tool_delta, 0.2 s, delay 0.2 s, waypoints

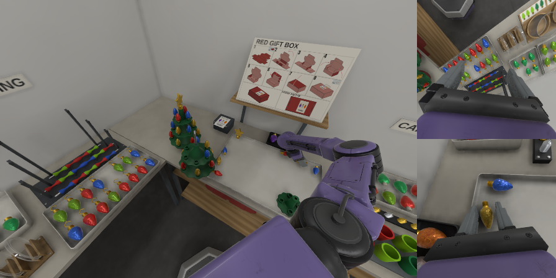R 557 680 474, 69 71 -16, -23 0 -97, 40. L -553 286 107, 0 100 0, -96 0 -27, 94. Base. Head -28 46. Camera 710, 0 72 69, 100 0 0

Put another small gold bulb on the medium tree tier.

R497500503500499500490 L500500500 B500500500 E500499
